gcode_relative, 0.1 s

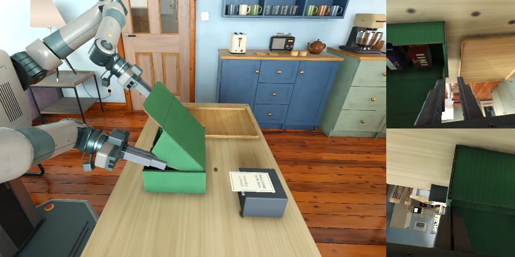R 677 -123 108, 93 1 -36, -1 100 -1, 2. L 633 139 186, 72 3 -69, -9 100 -4, 28. Base. Camera 784 -594 497, -3 87 -50, 100 4 1

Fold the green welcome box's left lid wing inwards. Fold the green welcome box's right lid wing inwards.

T1 G91 G1 X0.0 Y0.0 Z0.0 A0.0 B0.0 C0.0 S0.4
T2 G91 G1 X8.5 Y7.8 Z12.0 A-2.7 B2.9 C6.2 S37.7
